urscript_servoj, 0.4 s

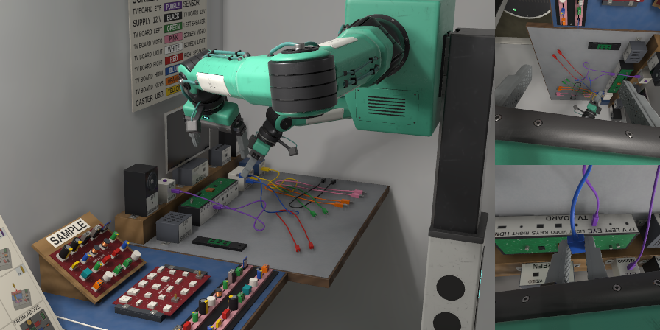R joints 18 50 -45 111 30 -61 37, 543 -277 141, 49 11 -86, -22 98 0, 19. L joints 44 91 -52 134 109 -63 -61, 377 307 389, 3 -51 -86, 99 -11 9, 110. Torso joints 848. Base. Camera -227 1705 803, 34 -89 -29, -93 -36 1
servoj([0.3154, 0.8783, -0.7892, 1.9426, 0.5203, -1.0718, 0.6478]) # right
rq_move(212) # right
servoj([0.7746, 1.5835, -0.9019, 2.3306, 1.8955, -1.1017, -1.0651]) # left
rq_move(0) # left
set_torso([0.848])
set_base([0.000, 0.000, 0.0000])

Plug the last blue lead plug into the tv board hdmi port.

servoj([0.2177, 1.0389, -0.7002, 1.8997, 0.5696, -0.9539, 0.7381]) # right
rq_move(255) # right
servoj([0.7746, 1.5814, -0.9019, 2.3293, 1.8937, -1.1030, -1.0640]) # left
